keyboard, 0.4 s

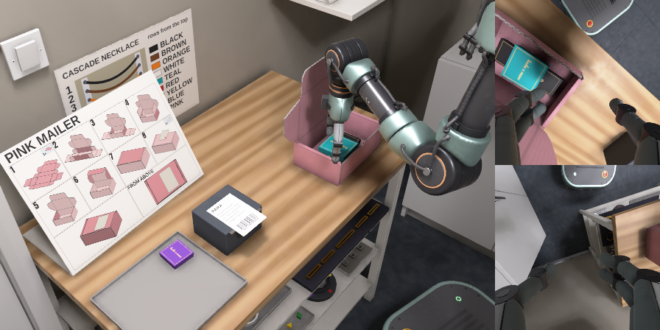R 618 716 1307, -22 97 6, -81 -15 -57, 57, tips 0 -37 146, 12 37 147, -12 37 147. L 201 793 998, -1 100 0, -9 0 -100, 86, tips 0 52 145, 12 -51 147, -12 -51 147. Base. Camera 927, -1 65 76, 100 1 0

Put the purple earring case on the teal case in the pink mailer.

R> x1 L> a29 f3 s23 q20
